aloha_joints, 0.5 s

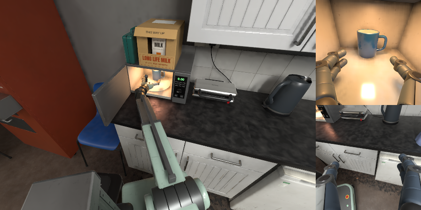R joints 1 108 55 56 -90 22, 547 25 163, 19 82 -54, 97 -23 0, 126, tips 0 -75 146, 12 74 147, -12 74 147. L joints 94 86 182 81 -34 5, 122 980 68, 49 86 -15, 87 -49 0, 96, tips 0 57 145, 12 -56 147, -12 -56 147. Torso joints 584. Camera -23 83 617, 15 73 -67, 98 -21 0
[1.648, 1.496, 0.182, 1.417, -0.591, 0.087, 0.76, 0.000, 0.057, 0.145, 0.012, -0.056, 0.147, -0.012, -0.056, 0.147, 0.014, 1.882, 0.055, 0.969, -1.567, 0.378, 1.00, 0.000, -0.075, 0.146, 0.012, 0.074, 0.147, -0.012, 0.074, 0.147, 0.584]

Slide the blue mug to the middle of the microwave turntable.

[1.639, 1.497, 0.188, 1.420, -0.577, 0.086, 0.76, 0.000, 0.057, 0.145, 0.012, -0.055, 0.147, -0.012, -0.055, 0.147, 0.014, 1.882, 0.055, 0.969, -1.567, 0.378, 1.00, 0.000, -0.075, 0.146, 0.012, 0.074, 0.147, -0.012, 0.074, 0.147, 0.584]
